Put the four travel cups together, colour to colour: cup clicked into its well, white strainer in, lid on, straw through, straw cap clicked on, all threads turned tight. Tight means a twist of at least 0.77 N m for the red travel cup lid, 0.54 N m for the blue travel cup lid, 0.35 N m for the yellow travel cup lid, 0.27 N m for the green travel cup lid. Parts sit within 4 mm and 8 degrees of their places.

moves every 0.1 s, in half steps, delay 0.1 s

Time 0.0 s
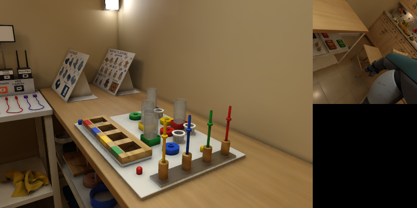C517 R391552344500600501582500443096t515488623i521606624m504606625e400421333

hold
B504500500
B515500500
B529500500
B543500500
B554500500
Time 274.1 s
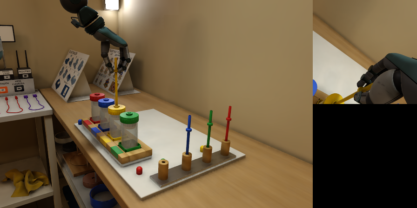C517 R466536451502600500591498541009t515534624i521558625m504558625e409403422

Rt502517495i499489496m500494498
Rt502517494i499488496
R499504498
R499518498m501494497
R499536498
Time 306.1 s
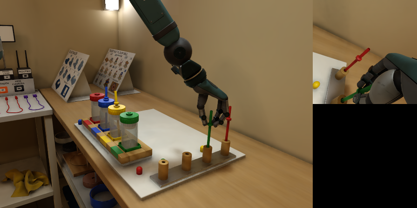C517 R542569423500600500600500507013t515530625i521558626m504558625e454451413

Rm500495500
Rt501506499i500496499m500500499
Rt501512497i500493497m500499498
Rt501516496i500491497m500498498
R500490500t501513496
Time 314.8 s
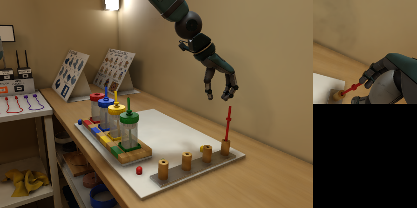C517 R554552435499600500599501513029t515525624i521569625m504569625e454451418

R528500497
hold
hold
hold
R500518500
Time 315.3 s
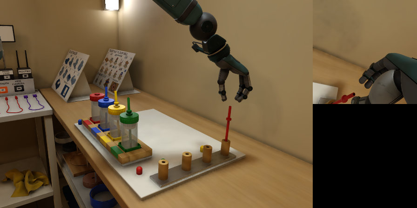C517 R559552435500600500599500513029t515525624i521569625m504569625e455455418

R501538502
R501562502
R503570501
R500562500
R500542500
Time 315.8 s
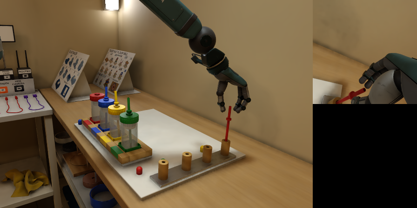C517 R559565435500600500599500513029t515525624i521569625m504569625e458465418

R500518500
R498506501
hold
R500500500
Rt500504500i500495500m500495500
hold
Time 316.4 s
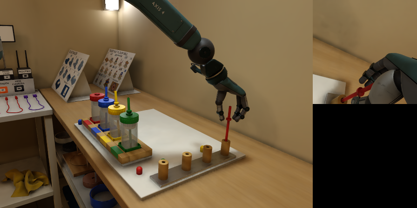C517 R559569435500600500599500513029t515525624i521569625m504569625e458467418

Rt500504500i500495500m500495500
Rt500504500i500495500m500495500
Rt500504500i500495500m500495500
Rt500504500i500495500m500495500
Rt500504500i500495500m500495500
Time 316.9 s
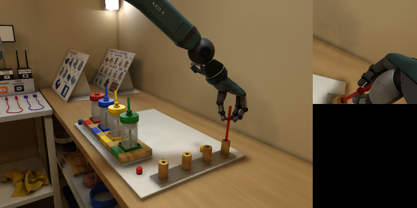C517 R559569435500600500599500513014t516531624i521560626m504561625e458467418

Rt500499500i500498500m500495500
Ri500500499m500495500
Rt500508498i500495498m500499499
Rt501516495i499491497m500499498
Rt501513496i499493498
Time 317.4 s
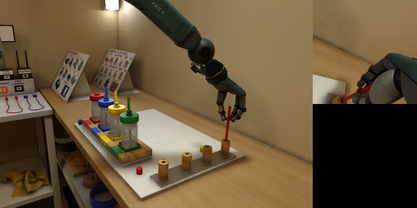C517 R559569435500600500599500513010t516532624i521557625m504557626e458467418

R500496500t501512496i499492497m501497498
R500480500t501512497i499491497m501495498
R500458500
R500430500
R494410506i500492497m500496498
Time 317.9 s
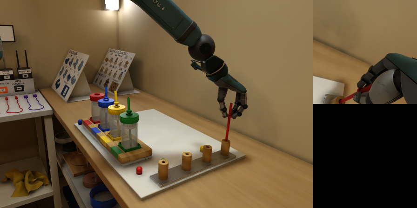C517 R559563435500600500599500513009t515533624i521557625m504558625e457461418

R473422532501496502500
R448448560501490502500
R433470576498486501500
R427478577498484501500t502515495i499490497m500495498
R423482577501486502500t502516494i499490496
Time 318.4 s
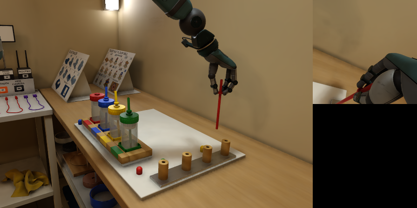C517 R548548447501600500598500521009t515533624i521557625m504558625e449442424

R418482576501486502500t502517494i499489496
R415482573501484502500t502517494i499488495
R414480569500484500500m501494497
R412480566501484502500
R410480564501484502500i499490496
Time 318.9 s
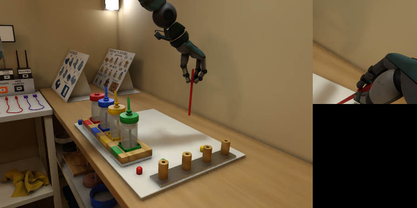C517 R526543465501600500594499534007t516534624i522555625m504558625e439429431

R407482561501484502500
R403482558501484502500
R402480552501484502500
R400480548501484502500
R398480543501484502500
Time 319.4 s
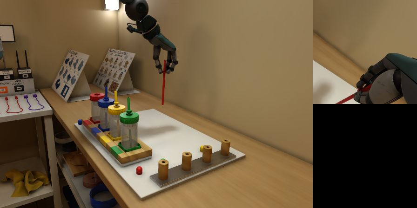C517 R502538479500600500588500547007t516534624i522555625m504558625e426417435

R396478542500482500500
R394478536500482500500
R395478531501482502500
R393478526499482503500
R391478522499482503500
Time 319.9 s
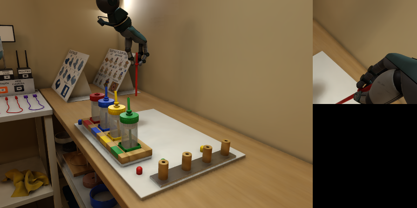C517 R475532487501600500580500560007t516534624i522555625m504558625e411407435

R391478516501482502500
R398480511501484502500
R420484506501486502500
R444490504501490502500
R472494503
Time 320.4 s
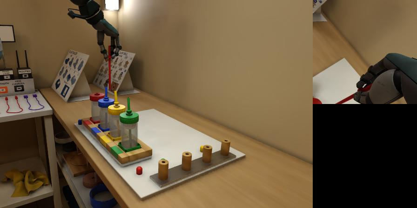C517 R451527488500600500571500571007t516534624i522555625m504558625e398401431

hold
hold
hold
hold
hold
R490506501500498500500
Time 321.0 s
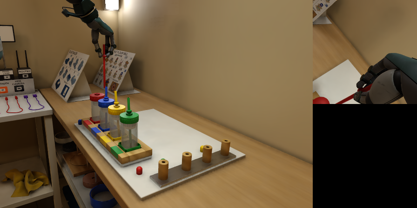C517 R448527489500600500570500571007t516534624i522555625m504558625e397401431

R480512503502496499500
R471518501502494499500
R466522501502494499500
R469520502504496499500
R475516502502496499500
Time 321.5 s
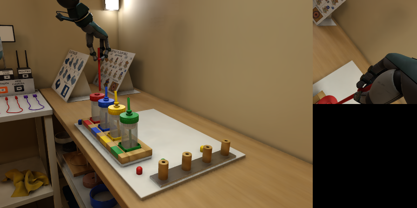C517 R442531489501600502567498574007t516534624i522555625m504558625e397401433

R485508501
hold
hold
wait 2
R501504502
R501510502
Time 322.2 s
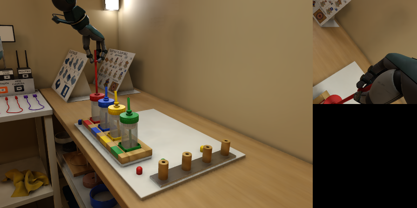C517 R440532489501600502566498575007t516534624i522555625m504558625e397402434

R501518502
R500520500
R499514498
R499508498
R500504500500500500500
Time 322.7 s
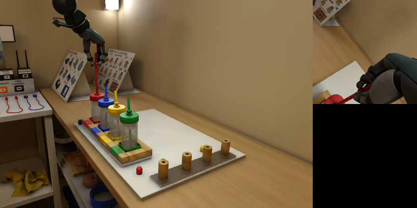C517 R440536490501600502566498575007t516535624i522555625m504558625e400403437

R500504500
R499506498
R499518498
R499536498
R500554500
R499568498
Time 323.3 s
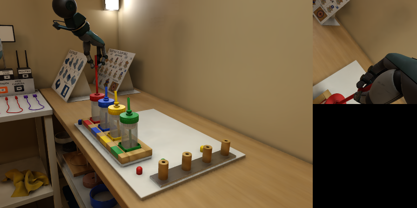C517 R440540489501600502566498575007t516535624i522555625m504558625e404407442

R499574498
R499574498502502499500
R499572498
R499566496
R499552498
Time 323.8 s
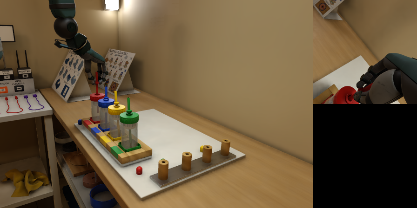C517 R440557489501600503567497575007t516535624i522555625m504558625e414420454

R499538498
R497522499
Rt502515495i498489496
R500504500
hold
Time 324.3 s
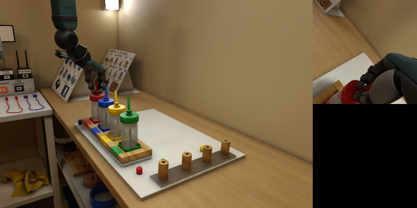C517 R440563489501600503567497575007t516535624i521556625m504558625e417424456

Rt501512496i499491496m500495498
Rt500504499i500497499m500498500
Rt500499500i500501500m500501500
Rt500497500i500503500m500504500
Rt500496500i500505500m500506500
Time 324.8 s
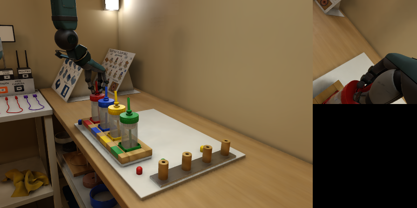C517 R440563489501600503567497575010t516532624i521557625m504558624e417424457

Rt499490500i500514500m500513501
Rt499492500i500515500m501514502
Rt500495500i500510500m501514502
Rt500499500i500501500
Rm500499500
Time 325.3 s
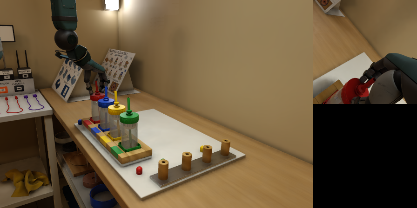C517 R440564489501600503567497575035t515524624i521573625m505574625e417424457

R500496500m499496500
R500482500m499495500
R500462500
R496436501m500499500
R489428504498496501500
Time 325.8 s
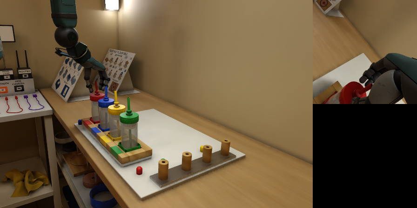C517 R440558489501600503567497575032t515524624i521570625m504570625e413418452

R465474516498488501500
R444534527498482501500
R435572533496480501500
R434580531496480501500
R439586520498482501500
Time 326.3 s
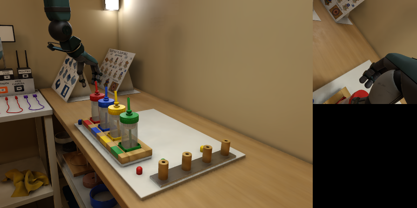C517 R428561494500600501556499583032t515524624i521570625m504570625e409423461

R448590515500484500500
R462594513500488500500
R475592508
R486574503
R494548500500498500500
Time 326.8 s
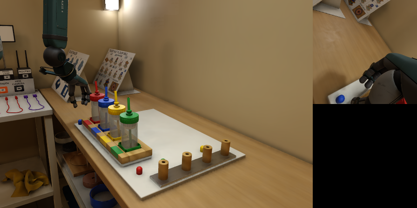C517 R418584497500600500548500588032t515524624i521570625m504570625e411445476

R498524501
hold
hold
hold
hold
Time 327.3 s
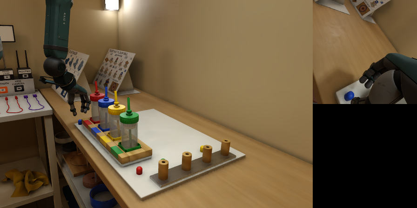C517 R418589497500600500547500588032t515524624i521570625m504570625e412448478

R499510503
R499524503
R499540503
R500548500
R500542500
R500528500
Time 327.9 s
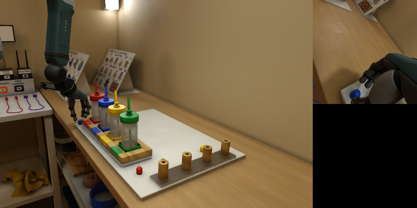C517 R418597498500600500547500588032t515524624i521570625m504570625e413458480

R500514500
hold
hold
hold
Rt500504500i500495500m500495500
hold
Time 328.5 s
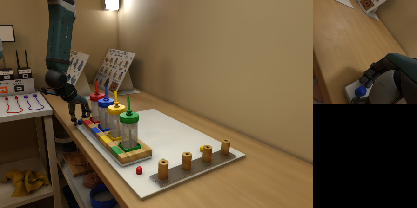C517 R418600498500600500547500588030t515524624i521569625m504569625e413460481

Rt500504500i500495500m500495500
Rt500504500i500495500m500495500
Rt500504500i500495500m500495500
Rt500504500i500495500m500495500
Rt500504500i500495500m500495500
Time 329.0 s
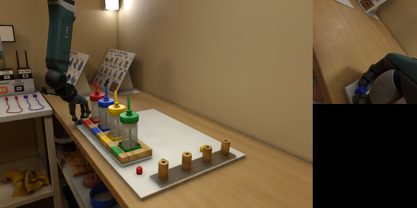C517 R418600498500600500547500588015t516531624i521561625m504561625e413460481

Rt500504500i500495500m500495500
Rt500499500i500499500m500494500
Rt500505499i500496499m500498499
Rt501512496i500493497m500498498
hold
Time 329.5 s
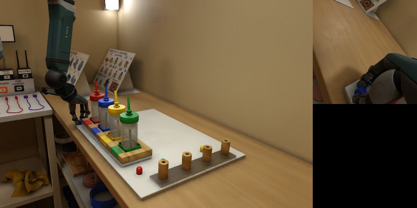C517 R418600498500600500547500588011t516532624i521558625m504558626e413460481

R500488500
R500470500t500511497i499493498m501495498
R500442500i499492498
R500412500
R500392500
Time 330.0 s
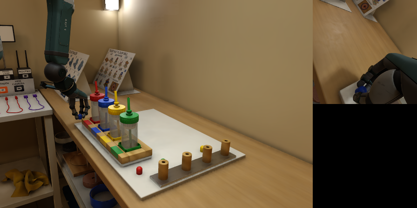C517 R418589498500600500547500588010t515533624i521558626m504558625e411448478

R500386500t501513496i499492497
R500386500t501515496i499491497m500494498
R502386499t501516495i499490496
R513390494500504500500
R530396483500510500500
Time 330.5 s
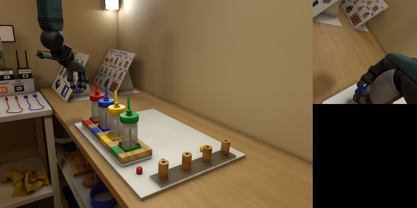C517 R419559497500600500548500588010t515533624i521557625m504558626e403419461

R553414469500518500500
R573438454498524501500
R588462441498530501500
R593482433500532500500
R591492425500532500500
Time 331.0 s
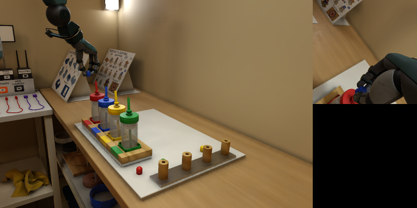C517 R437544486500600500566500575010t515533624i521557625m504558626e404407442

R587496420499532498500
R572498425499528498500
R554500440497520499500
R533502461498512501500
hold
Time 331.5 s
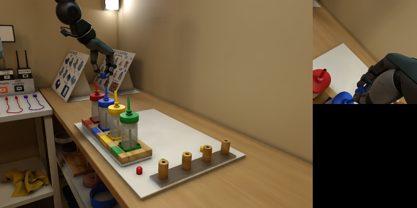C517 R452544471500600500580500560010t515533624i521557625m504558626e410407435

hold
R501500497499500498500
R501500497
hold
R502506499500502500500
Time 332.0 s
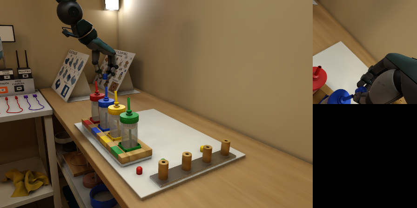C517 R453544470500600500580500559010t515533624i521557625m504558626e411407434

R506518498503508501500
R507528496505510503500
R506530498
R502528499
R500522500
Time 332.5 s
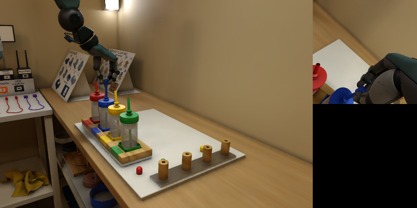C517 R454550470499600502583500556010t515533624i521557625m504558626e416412438

R498518501
R496518501
R496514501
hold
R498504501
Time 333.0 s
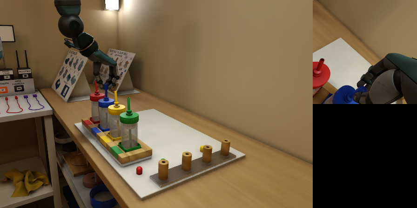C517 R453553470499600502583499556010t515533624i521557625m504557626e419414440

hold
hold
hold
Rt501508498i500495499m500497499
Rt500501500i500499500m500499500
Rt500498500i500502500m500502500
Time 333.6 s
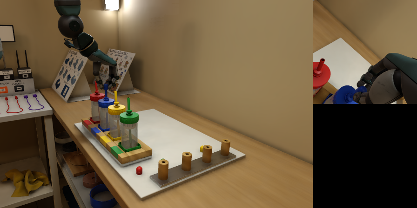C517 R453553470499600503583499556011t516532624i522558626m504558626e419414440

Rt500496500i500504500m500505500
Rt500490500i500512500m500513500
Ri500512500m500512500
R500500500500500500500t500495500i500508500m500507500
Ri500502500
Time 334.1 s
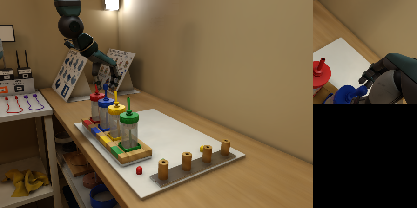C517 R453554470499600502583500556033t515523625i521570626m504570626e419415440

Rt500501500
hold
R500488500
R500470500
R516462484500506500500
R541468459500514500500
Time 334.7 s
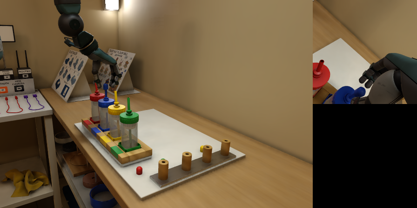C517 R454550470499600502583500556032t515523625i521570626m504570626e416411437

R563480436498522501500
R573494423498526501500
R572502412497528499500
R567504405499528498500
R563504400497528499500
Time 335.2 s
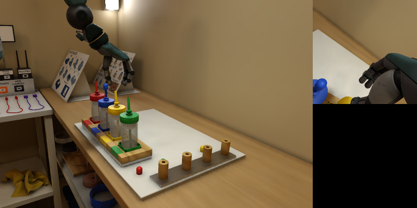C517 R470547453499600502593500537032t515523625i521570626m504570626e421410426

R558506396497528499500
R553506394497528499500
R548504391497528499500
R541512389497526499500
R532524390497526499500
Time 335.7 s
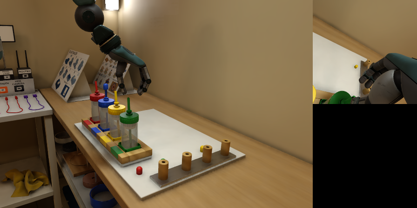C517 R484548427500600501599500513032t515523625i521570626m504570626e427413414

R526546401498522501500
R519570418498518501500
R512592441497512499500
R506606466499508498500
R501610485
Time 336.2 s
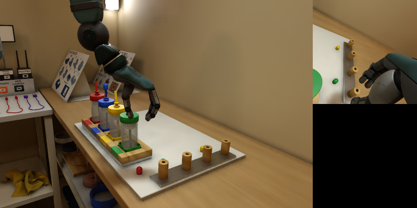C517 R489565408500600500600500497032t515523625i521570626m504570626e443429405

R500608494
R499594496
R497568499
R498540501
hold
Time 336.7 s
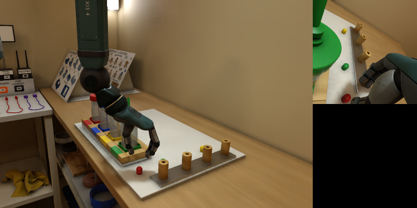C517 R489588406500600500600500496032t515523625i521570626m504570626e453448404

hold
hold
hold
R500512500
R500526500
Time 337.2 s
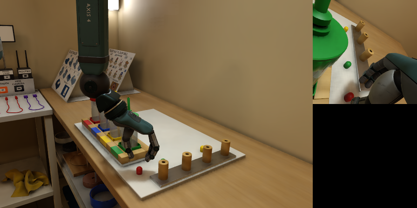C517 R489590407500600500600500496032t515523625i521570626m504570626e454449404

R500540500
R500548500
R500542500
R500528500
R500512500
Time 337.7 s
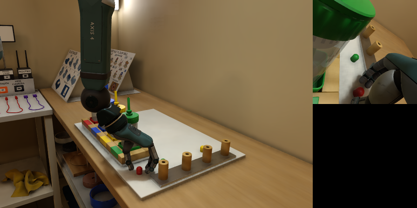C517 R489600407500600500600500496032t515523625i521570626m504570626e457459404

hold
R500500500
hold
Rt500506500i500494500m500494500
hold
Ri500494500m500494500
Rt500505500i500493500m500494500
